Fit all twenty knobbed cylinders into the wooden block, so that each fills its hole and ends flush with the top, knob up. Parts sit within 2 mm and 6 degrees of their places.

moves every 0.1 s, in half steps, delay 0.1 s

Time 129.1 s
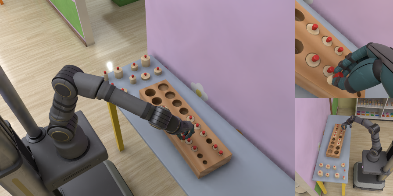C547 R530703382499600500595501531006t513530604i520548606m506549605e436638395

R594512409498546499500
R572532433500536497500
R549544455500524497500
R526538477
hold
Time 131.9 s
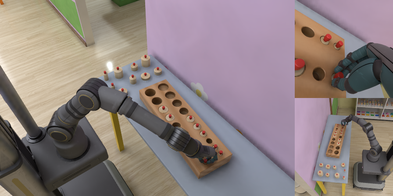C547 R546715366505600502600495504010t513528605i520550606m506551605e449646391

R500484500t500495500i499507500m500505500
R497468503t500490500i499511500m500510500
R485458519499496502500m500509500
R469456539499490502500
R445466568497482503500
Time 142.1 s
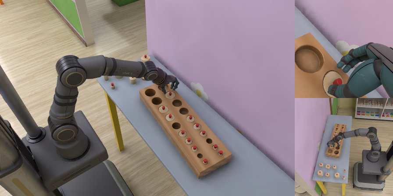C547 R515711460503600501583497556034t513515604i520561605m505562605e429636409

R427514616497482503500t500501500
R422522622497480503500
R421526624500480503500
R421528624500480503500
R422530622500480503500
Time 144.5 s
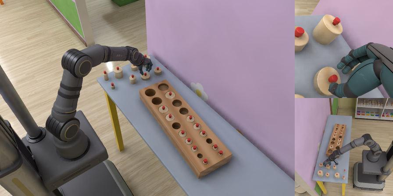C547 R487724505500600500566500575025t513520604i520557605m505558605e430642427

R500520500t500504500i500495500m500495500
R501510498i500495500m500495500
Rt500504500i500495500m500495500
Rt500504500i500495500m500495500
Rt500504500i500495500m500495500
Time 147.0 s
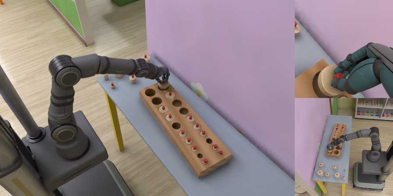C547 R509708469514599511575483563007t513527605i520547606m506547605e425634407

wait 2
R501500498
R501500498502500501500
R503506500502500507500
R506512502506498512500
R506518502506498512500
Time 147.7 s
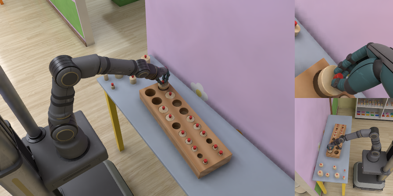C547 R509709470511599512576484563007t513527605i520547606m506547605e426634407

R504518498
R498514496
R494508495499500502500
R498506499491500511500
R503504503484500520500
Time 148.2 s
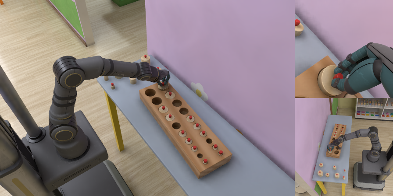C547 R509711469507599513576487564007t513527605i520547606m506547605e428635407

R509508505481500523500
R511510506482500519500
R509512505487500513500
R506514505
R504514501
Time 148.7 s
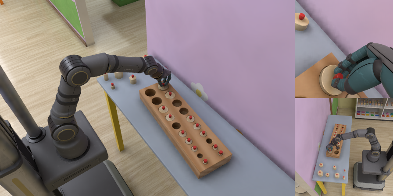C547 R510713470494600502577503564007t513527605i520547606m506547605e433638411

R502514501
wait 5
R501502498t500502499i500499499m500499500
Rt501500500i500501500m500500501
Rt500499500m500501500
R500502500t500498500i500502500m500502499
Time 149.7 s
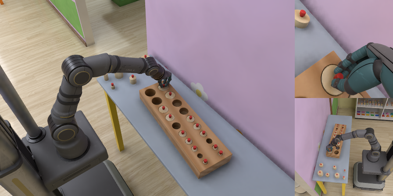C547 R510715470494600502577503564009t513526605i520548606m506548605e434638412

Rt500497500i500502500m500503499
R500498500t500497500i500503500m500503500
R500486500t500492500i500511500m500509501
R500474503t500491500i500514499m500511501
R497472523500500497500t500495500
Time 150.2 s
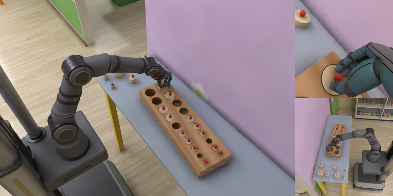C547 R510714470494600502577503564025t513519605i520557605m506557605e433638411

R492480548500498497500i500505500m500505500
R487494582498494496500
R483506610498492496500
R481514629499492494500
R478520639499492494500
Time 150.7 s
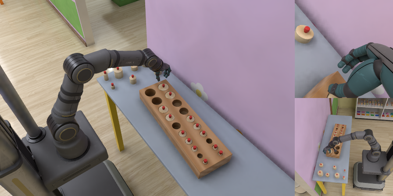C547 R508713486496600501575502567032t513517605i520562605m506562605e435641418

R477524640499492494500
R477528636499492494500
R481530613499492494500
R486530587
R491522552
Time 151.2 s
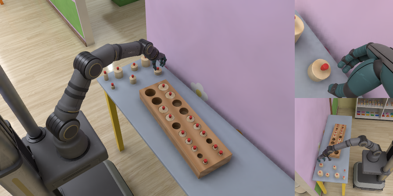C547 R505718510500600500571500570032t513517605i520562605m506562605e438651433

hold
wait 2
R500500500
hold
R500502500t500504500i500497500m500497500
R501510498t500507500i500495500m500495500
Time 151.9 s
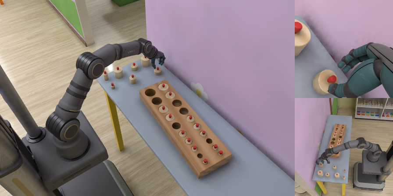C547 R504720514500600500571500571031t513518605i520561605m506561605e438653436

R501522498i500495500m500495500
R501528498t500505500i500495500m500495500
R501526498t500504500i500495500m500495500
R501518498t500504500i500495500m500495500
Rt500505500i500495500m500495500
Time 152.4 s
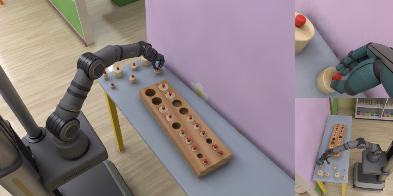C547 R504724514500600500571500571015t513526605i520553605m506553605e439654436

Rt500505500i500494500m500494500
Rt499505500i500494500m500494500
Rt499500500i500494500m500499500
R500500500t500504499i500498499m499498499
Rt501506498m499498498
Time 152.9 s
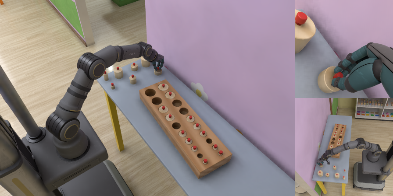C547 R504725514500600500571500571007t513528605i520547606m506549606e439654436

hold
R501496498m500498499
R501480498i499498499
R502456494
R505424481501502498500
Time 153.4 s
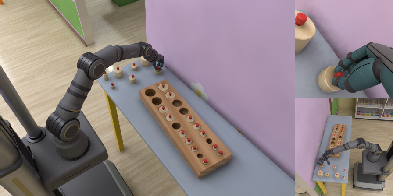C547 R504723514500600500571500571006t513530605i520549605m505549605e439653436

R511400460503504497500
R520396431504510495500
R528406405505512494500
R534428381505516494500
R540448368505518494500
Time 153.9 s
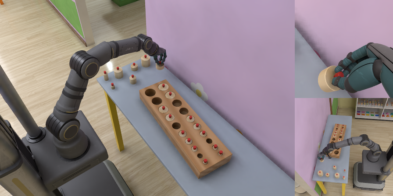C547 R508705501504600502575496567006t513530605i520549605m505549605e434644426

R541466361504520495500
R542478356504520495500
R543484355502520494500
R543488355505520494500
R541490353505520494500
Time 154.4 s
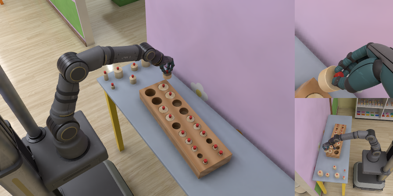C547 R516700473508600505582490556006t513530605i520549605m505549605e428636412

R543494355505518494500
R541506361505518494500t499504499
R537520371505516494500
R528538402505514494500
R518546433502510494500
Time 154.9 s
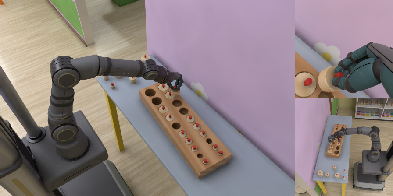C547 R523702447513599508588485545006t513530605i520549605m505549605e425634404

R510540465
hold
hold
hold
hold
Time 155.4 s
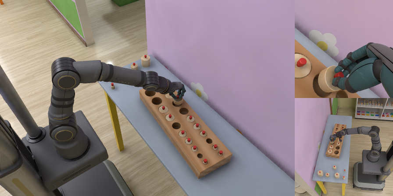C547 R524707442515599507589483543006t512530605i520549605m505549605e427634404

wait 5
R497504500497500497500
R494510501495500496500t501504499
R494514501
R496516499
R494512498
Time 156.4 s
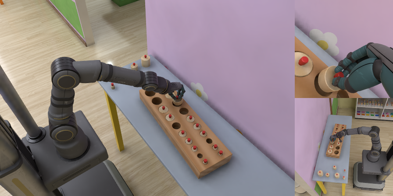C547 R524708442517598505588483543007t513530605i520549605m505549605e426634404

R493508497499500502500
R498504499493500512500
R506504502488500524500
R513506506486500527500
R513510506487500523500
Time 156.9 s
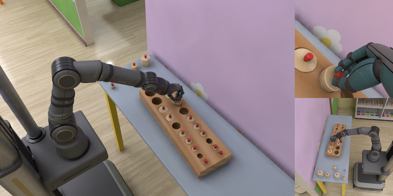C547 R523710442510599502589490544006t513530605i520549605m505549605e429635406

R510520503492500514500
R506528502
R504528501
R502522501
R502514501
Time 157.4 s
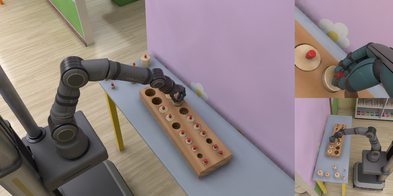C547 R525714443502600497590500544006t513530605i520549605m505549605e433637408

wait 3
Rt500503499
R500502500t500501500i500499500m500499500
Rt500499500i500501500m500501500
Rt500499500i500502500m500502500
Rt500498500i500503500m500502500
R500498500t500497500i500503500m500503500
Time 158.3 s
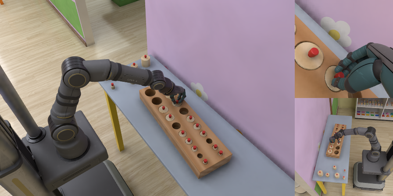C547 R525715443502600497590499544009t513528605i520550605m505550605e433637408

R500486500t500494500i500506500m500506500
R499472502t500489500i500510500m500510500
R486464514502496501500m500509500
R468466530502492501500t500495500
R443476554502486501500
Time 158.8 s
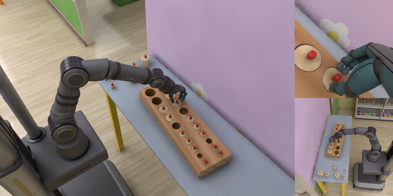C547 R524712444502600498589500545030t513518605i520560605m505561606e431636408

R422486574502482501500
R407496590503478503500
R402504596503476503500
R398508598502476504500
R398510598502476504500
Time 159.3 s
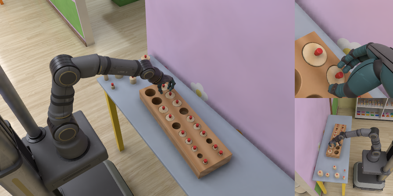C547 R508710459501600499583499556032t513517605i520561605m505562606e423634408

R398510598500476503500
R398512598502474501500
R397512599502474501500
R397512599502474501500
R399514596500476500500
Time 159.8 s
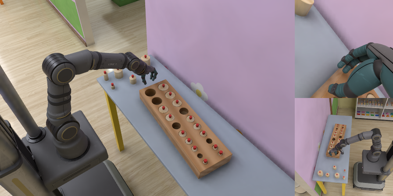C547 R488712479500600500572500569032t513517605i520561605m505562606e419633409

R403516591500478500500
R420520577500480500500
R439522559502484501500
R463518537
hold
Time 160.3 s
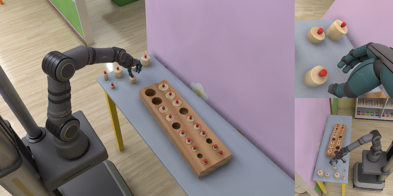C547 R472716495500600500562500579032t513517605i520561605m505562606e419634414

hold
R500500500500500500500
hold
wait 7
R503510497t500507500i500495500m500494500
R503522497
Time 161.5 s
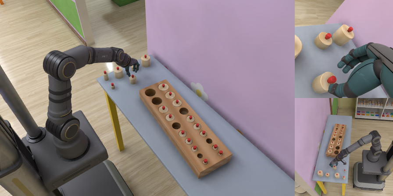C547 R470717496500600500561500579031t513517605i520561605m505562606e419634415

R503530497t500507500i500495500m500494500
R501530498t500506500i500495500m500494500
Rt500506500i500495500m500494500
Rt500506500i500495500m500494500
Rt500506500i500495500m500494500
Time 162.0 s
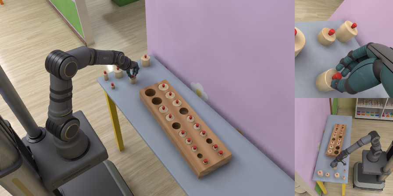C547 R470721496500600500561500579012t513528605i520553605m505552606e420635416

Rt500506500i500495500m500494500
Rt500502499i500498500m500499499
Rt500506498i499498499m500498498
hold
hold
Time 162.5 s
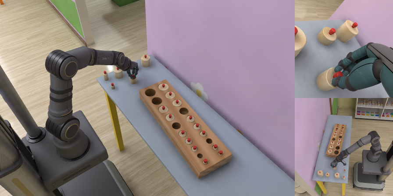C547 R470722496500600500561500579006t513530605i520550606m505549605e420635416

R503482497
R503460493500502500500
R516432474500506500500
R529418451500512500500
R549418424500518500500
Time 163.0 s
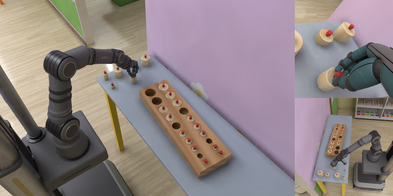C547 R471715494500600500562500578006t513531605i520550605m505549605e418633412

R562430401500524500500
R571448387500526500500
R575464378500530500500
R578474375500530500500
R577480372500530500500
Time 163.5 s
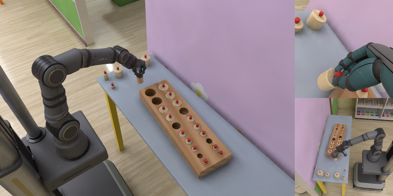C547 R483704474500600501574500567006t513531605i520550605m505549605e412631402

R577480372500530500500
R579482371497532500500
R580482372497532500500
R580484372498532499500
R579484374500530500500
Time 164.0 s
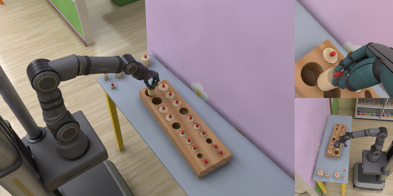C547 R498700449500600500586500550006t513531605i520550605m505549605e411631398

R577484372500530500500
R579484374500530500500
R579488374500532500500
R575502378498530499500
R571516387498528499500
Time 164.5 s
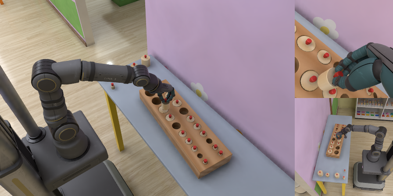C547 R513697425500600501595500531006t513531605i520550605m505549605e416632399

R553534412498522499500
R537544442
R520538469500508500500
R508524486
hold
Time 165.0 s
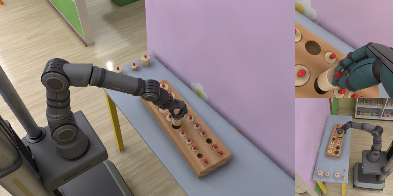C547 R522703410500600500598500520006t513531605i520550605m505549605e422633401

hold
hold
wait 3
R500500503
hold
hold
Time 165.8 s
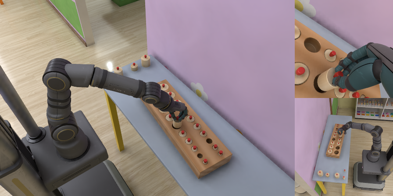C547 R522704410500600500598500519006t513531605i520550605m505549605e422633401

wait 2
R498502499502500501500
R498506496506500502500
R498512496
R500518497
R500526500
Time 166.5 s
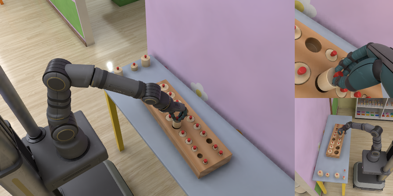C547 R521705410499600503598500519006t513531605i520550605m505549605e423633401

R500534500
R500542500
R500544500
R500536500
R500526500
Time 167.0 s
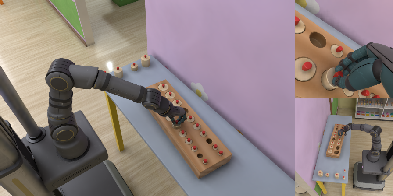C547 R521712410499600503598500519006t513531605i520550605m505549605e425634401

hold
hold
hold
hold
R500502500t500504499m500499500
Rt500501500i500499500
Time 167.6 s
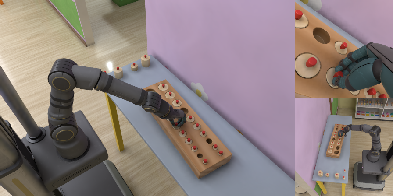C547 R521715410499600503598500519006t513531605i520550605m505549605e426634402

Rt500499500i500501500m500501500
Rt500499500i500502500m500501500
Rt500498500i500502500m500502500
R502498501t500497500i500503500m500503500
R502484501t500493500i500505500m500506500
R497470503500498500500t500489500i500510500m500511500
